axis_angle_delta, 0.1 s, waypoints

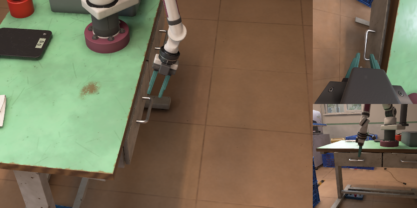R 327 -13 729, -7 -36 -93, -67 -67 31, 30. Camera 1443 -768 1965, -60 40 -69, 59 81 -4

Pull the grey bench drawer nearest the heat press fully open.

position: -0.1 -0.5 -1.3; rotation: 0.77 0.31 0.55 0.4
